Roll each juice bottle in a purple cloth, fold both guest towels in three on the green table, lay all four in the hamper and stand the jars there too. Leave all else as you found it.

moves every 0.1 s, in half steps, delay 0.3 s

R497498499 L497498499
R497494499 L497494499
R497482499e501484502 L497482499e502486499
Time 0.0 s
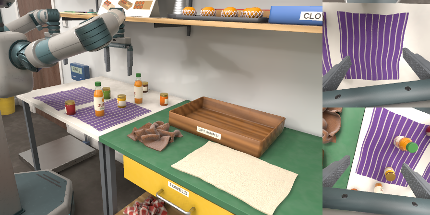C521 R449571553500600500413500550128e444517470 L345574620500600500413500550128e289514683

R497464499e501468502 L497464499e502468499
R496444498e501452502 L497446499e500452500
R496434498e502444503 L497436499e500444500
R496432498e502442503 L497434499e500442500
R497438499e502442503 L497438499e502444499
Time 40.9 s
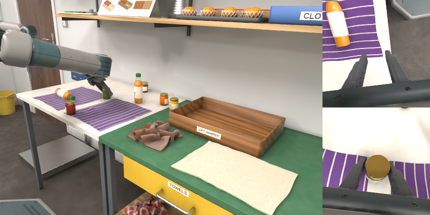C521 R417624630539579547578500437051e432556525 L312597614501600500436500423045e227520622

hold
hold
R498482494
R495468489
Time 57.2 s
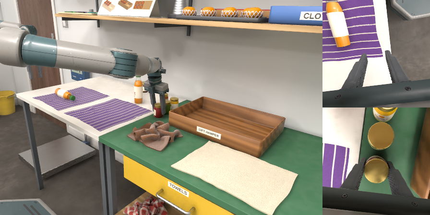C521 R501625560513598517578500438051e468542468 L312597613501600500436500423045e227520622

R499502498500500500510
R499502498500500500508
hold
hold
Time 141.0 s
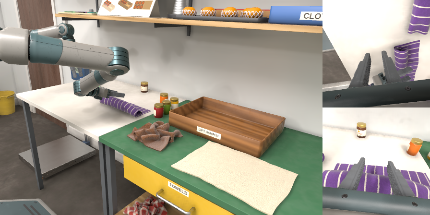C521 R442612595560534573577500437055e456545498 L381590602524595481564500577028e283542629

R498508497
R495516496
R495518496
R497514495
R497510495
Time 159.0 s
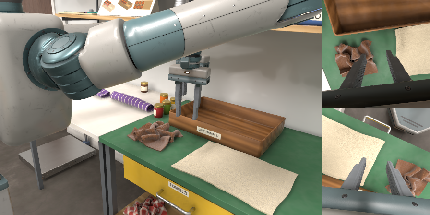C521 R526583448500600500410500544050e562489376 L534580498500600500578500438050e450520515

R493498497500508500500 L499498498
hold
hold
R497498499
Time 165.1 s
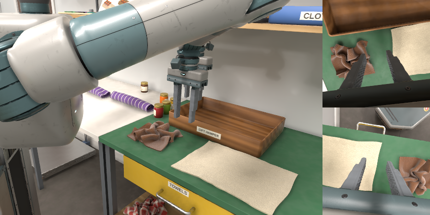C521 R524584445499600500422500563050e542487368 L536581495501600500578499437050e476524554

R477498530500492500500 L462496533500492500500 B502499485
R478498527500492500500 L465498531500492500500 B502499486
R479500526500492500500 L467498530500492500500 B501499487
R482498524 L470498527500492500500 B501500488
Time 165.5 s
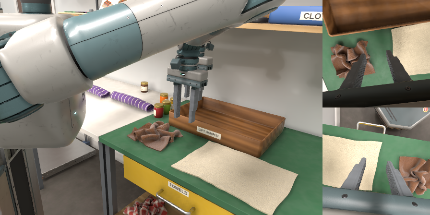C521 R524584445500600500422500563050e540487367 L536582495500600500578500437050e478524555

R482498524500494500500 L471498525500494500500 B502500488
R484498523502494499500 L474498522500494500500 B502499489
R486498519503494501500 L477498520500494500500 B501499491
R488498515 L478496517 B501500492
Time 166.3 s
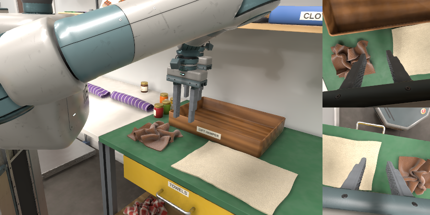C521 R524584446500600500422499563050e537489367 L536581495501600500578499438050e478524557

R493498504500498500500 L490498507
R494498502 B500499498
L494498502
L497498499
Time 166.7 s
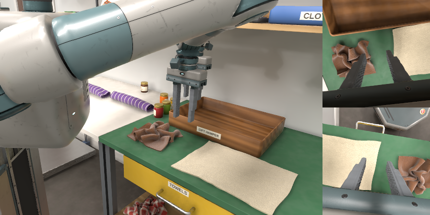C521 R524584446499600500422500562050e537489367 L536582496500600500578500438050e478524557

hold
R497498499
hold
hold
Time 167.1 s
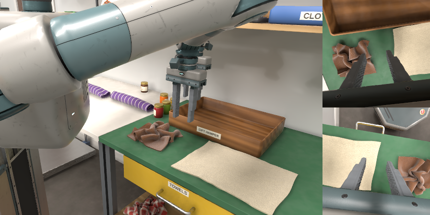C521 R523584446499600500422500562050e537489367 L535581496500600500578500438050e478524557

hold
R498502497 L499500498
R499514498e501518502 L499512498e502516499
R499530498e501536502 L499530498e502534499
R499548498e501552502 L498548497e500550500
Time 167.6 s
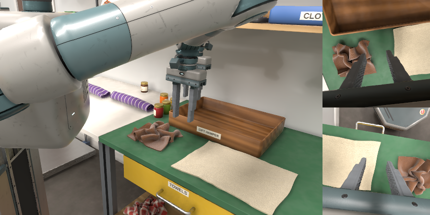C521 R523584446499600500422500562050e537489367 L535581496500600500578500438050e478524557

R499556498e501560502 L499556498e500556500
R498556497e501560502 L498554497e500558500
R496544498e500552500 L497542499e502550499
L496524498
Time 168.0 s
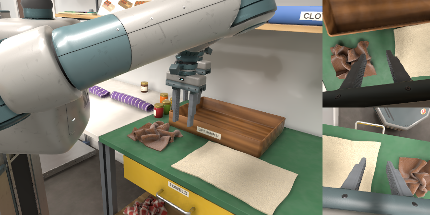C521 R523589446499600500422500562050e537493367 L535587496500600500578500438050e478528557

hold
hold
hold
hold
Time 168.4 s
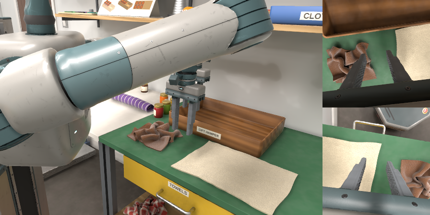C521 R523596446499600500422500562050e536501367 L535594496500600500578500438050e478536557

R499520496500500500493 L525522483500502500494
R500542493500502500500 L551544465
R500560490 L571564452500502500493
R502566489502504499493 L581570448500502500500
R501566487 L581572445501504497493
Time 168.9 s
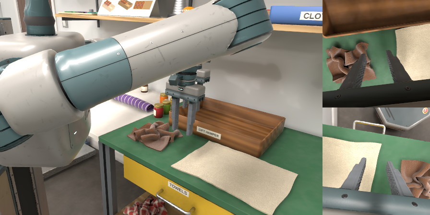C521 R523598446500600500422500562043e537503367 L537595495500600500578500437044e481537555

R499564488502502499494 L576570448
R499560491500502500500e507536510 L558566461501502497500
R499558496 L536562475
R499554498 L520558487
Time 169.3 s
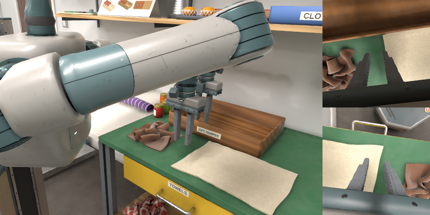C521 R524607445500600500423500564036e538508367 L548605488499600500577501436031e491541550

R497554499 L510558493
R496554498 L508558494
R498550497 L508556494
R498536497 L507538496e505514494
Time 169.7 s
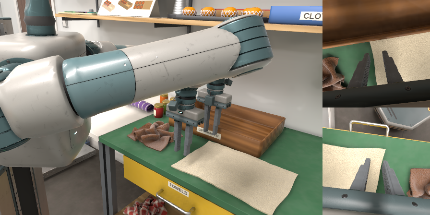C521 R524617444499600500423500564030e539513369 L556616483499600500577501436031e498547545

L502520496
hold
hold
hold
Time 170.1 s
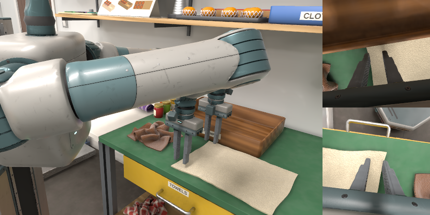C521 R524626444499600500423500564030e540519370 L558626483500600500577500436031e499551543

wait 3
L499498498
R499498496 L501498497
hold
hold
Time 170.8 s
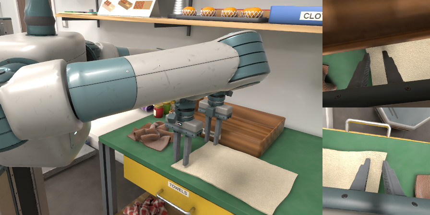C521 R524626444500600500423500564030e540519371 L558626482500600500577500436031e499551543

R499498498 L498496497
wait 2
R497502499 L499502498
R499508498 L499508498
R499512498501500497500 L499512498
R499514498 L499514498
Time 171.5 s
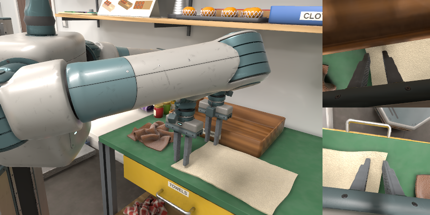C521 R524626444500600500423500564030e540519370 L558626482500600500577500436031e500551543

R499512498 L498510497
R499508498 L496508498
R498506497 L498506497
R498506497 L499506498
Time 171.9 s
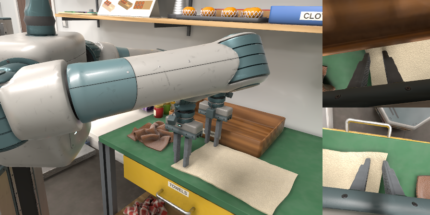C521 R524628444500600500423500564030e540521371 L558628482500600500577500436031e500552543

L499504498500500500497
hold
hold
hold
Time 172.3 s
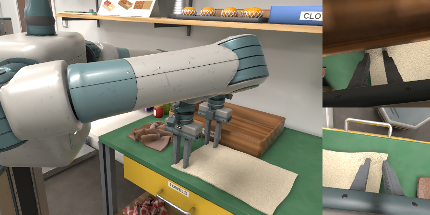C521 R524629444501600500423500564030e540521371 L558629482500600500577500436031e500552543

hold
R499502496 L501500497
R503502493500500500493 L502500496500500500493
R504502492 L503500493
R506502491500500500493 L504500492500500500493
R508502490 L506500491
R508502490498500501493 L507502493500500500494
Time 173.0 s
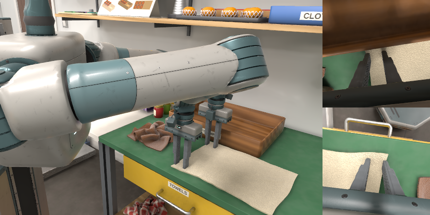C521 R524629444501600500423501564024e540521371 L558629482500600500577500436022e500552543

R509502489e501500497 L507500493
R508502490500500500497 L505502494500500500497
R508502490
R505502494499500498504 L504500495500500500504
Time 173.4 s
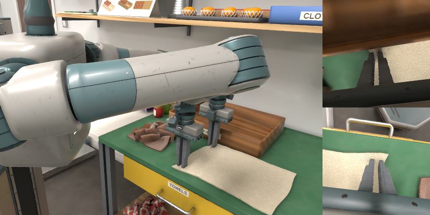C521 R525629443500600500423500564010e541521370 L559629481500600500577500436009e501552542

hold
R502502496499500498497 L501502497502500499497
hold
R501502497500500500497
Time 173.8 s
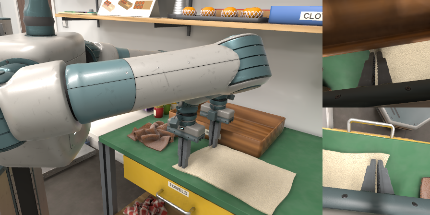C521 R526629442500600500423500564008e541521369 L560630481499600500577500436008e502553541

hold
L501500497499500498497
hold
hold
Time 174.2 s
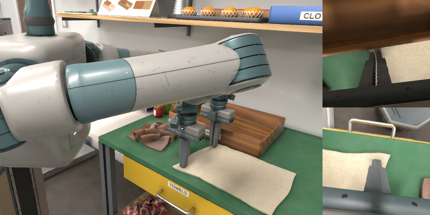C521 R526629442500600500423500564000e541521369 L560630481500600501577501436005e502553541

L501500497500500500504
hold
hold
hold
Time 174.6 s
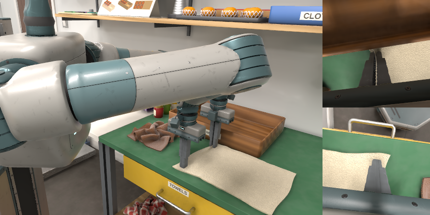C521 R526629442500600500423500564000e541521369 L560629480500600500577500436004e502553541

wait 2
R499490498
R501480497499500498538
R505478494
R509484492
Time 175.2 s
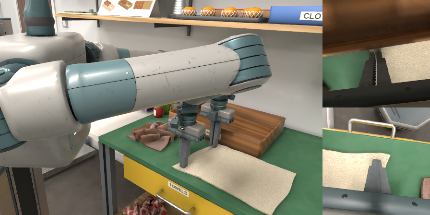C521 R526629442500600500423500564000e541521369 L560629480500600500577501436004e502553541

hold
hold
R502496496
R501498497
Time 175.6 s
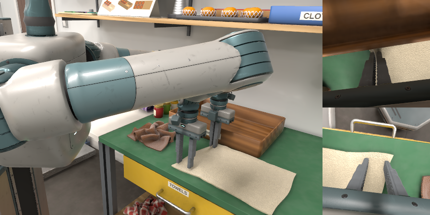C521 R527627441501600500423501564038e541519368 L560629480500600500577501436004e502553541

R499506498
R499514498 L499502498
R499518498
R499514498
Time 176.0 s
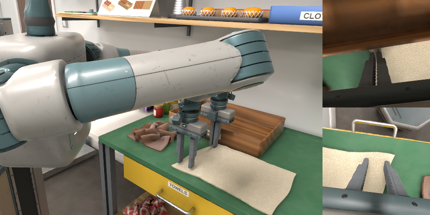C521 R528627441501600500423501564038e541519368 L560629480500600500577501436004e502553541

R499510498
R499508498
hold
hold
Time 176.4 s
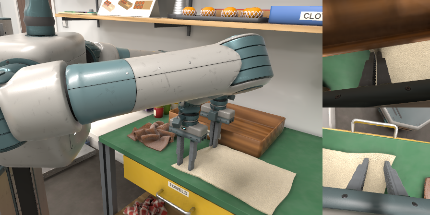C521 R528629441501600500423501564038e541521368 L560630480500600500577500436004e502553541

hold
R501504494500500500493
R503504493
R504504492
R506504491500500500493
R506504491
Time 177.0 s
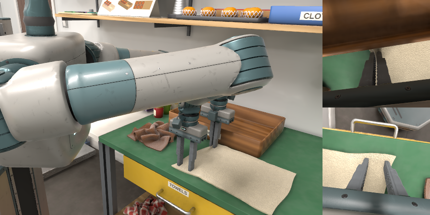C521 R528629441501600500423501564036e541521368 L560630480500600500577500436004e502553541

R506504491500500500493
R508504490
R508504490499500498493
R508504490499500498500
